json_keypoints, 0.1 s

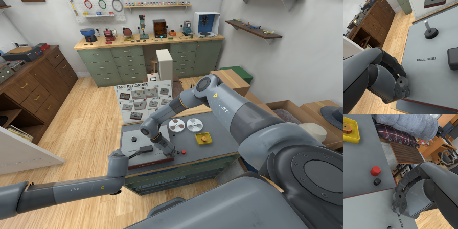R 402 -102 85, 0 0 -100, -81 -59 0, 22, tips 17 27 123, 25 65 125, 6 65 125, -13 40 66. L 437 157 85, 0 1 -100, -89 -46 0, 21, tips 17 -28 124, 25 -66 125, 6 -65 125, -14 -65 121. Base. Head -19 49. Camera 124 -26 753, 62 -22 -75, -33 -94 0
{"right": {"points": [401.6, -101.9, 205.5, 418.8, -89.7, 85.5, 385.0, -114.4, 85.4], "thumb": [17.2, 26.8, 123.5], "index": [25.2, 65.3, 125.0], "middle": [5.6, 64.9, 124.6], "ring": [-13.1, 40.3, 66.3]}, "left": {"points": [437.3, 156.7, 204.6, 418.6, 148.0, 84.6, 455.4, 166.9, 84.6], "thumb": [17.2, -27.6, 123.6], "index": [25.2, -65.5, 124.7], "middle": [5.6, -65.4, 125.0], "ring": [-14.2, -64.7, 121.3]}, "base": [0.0, 0.0, 0.000], "head": [-0.340, 0.849]}

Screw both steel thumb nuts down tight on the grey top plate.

{"right": {"points": [401.8, -101.8, 206.3, 416.4, -91.8, 86.4, 387.8, -112.2, 86.3], "thumb": [17.2, 30.8, 123.5], "index": [25.2, 64.2, 125.0], "middle": [5.6, 59.9, 124.6], "ring": [-13.3, 40.2, 65.8]}, "left": {"points": [437.5, 156.7, 204.4, 421.5, 149.6, 84.4, 452.8, 165.4, 84.5], "thumb": [17.2, -31.6, 123.6], "index": [25.2, -60.5, 124.7], "middle": [5.6, -65.4, 124.0], "ring": [-13.2, -58.7, 121.3]}}
